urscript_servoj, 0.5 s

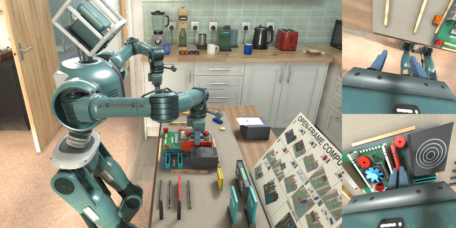R joints 100 21 -107 93 -81 76 68, 467 -58 80, 0 0 -100, 0 -100 0, 5. L joints 127 76 -113 141 -75 92 63, 283 268 163, 1 0 -100, 0 -100 0, 62. Torso joints 394. Base. Camera 376 -1080 683, -2 91 -42, 100 2 0
servoj([1.7453, 0.3746, -1.8633, 1.6167, -1.4146, 1.3343, 1.1954]) # right
rq_move(244) # right
servoj([2.2091, 1.3299, -1.9716, 2.4550, -1.3131, 1.5990, 1.0998]) # left
rq_move(111) # left
set_torso([0.394])
set_base([0.000, 0.000, 0.0000])

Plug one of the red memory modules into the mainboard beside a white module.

servoj([1.7351, 0.3729, -1.8685, 1.6095, -1.4223, 1.3260, 1.1911]) # right
rq_move(254) # right
